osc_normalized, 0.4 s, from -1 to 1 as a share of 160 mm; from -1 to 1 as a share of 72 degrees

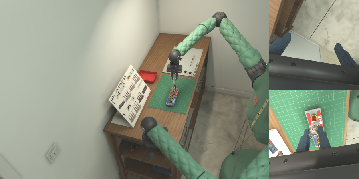R 627 -425 160, 0 0 -100, -95 32 0, 21. L 821 257 231, 0 0 -100, 0 100 0, 110. Base. Camera 755 1018 1395, 10 -73 -67, -99 -3 -12

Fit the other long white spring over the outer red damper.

[-0.001, 0.000, -0.166, 0.000, 0.000, 0.000, 0.99, 0.000, 0.000, 0.000, 0.000, 0.000, 0.000, -1.00, 0.000, 0.000, 0.000]
